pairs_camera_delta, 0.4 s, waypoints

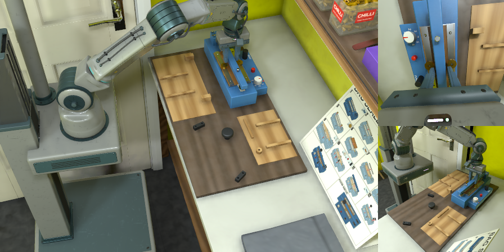R 155 -252 1877, 0 65 76, -96 21 -17, 32. Camera 1383, 0 -65 -76

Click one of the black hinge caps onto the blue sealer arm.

position x=+0 y=-7 z=-10 rotation rx=-0.1 ry=+0.2 rz=+0.2
